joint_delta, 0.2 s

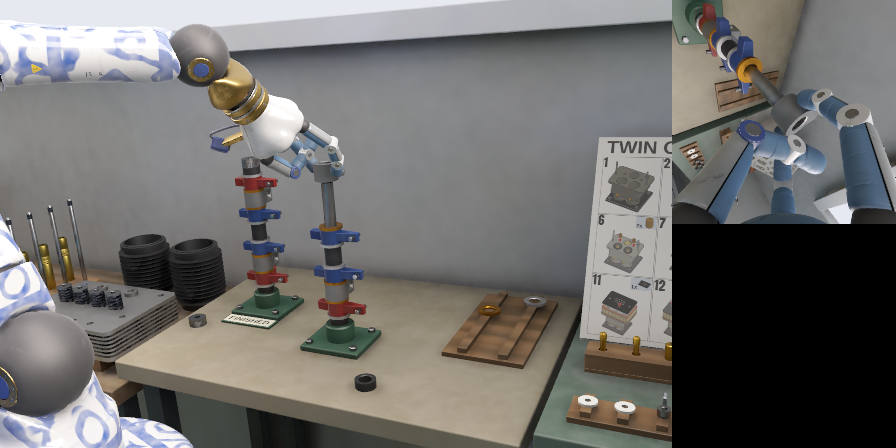R joints 69 -31 46 119 49 47 -38, 493 -3 1059, 69 -2 -72, 72 -6 69, 36, tips 0 28 102, 23 10 149, -23 11 149. Torso joints 379. Base. Camera -173 -727 1268, 66 69 -28, 70 -71 -9

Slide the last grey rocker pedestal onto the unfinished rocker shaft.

R495503505518509481489485t500501501i489498497m510499497 B500500500
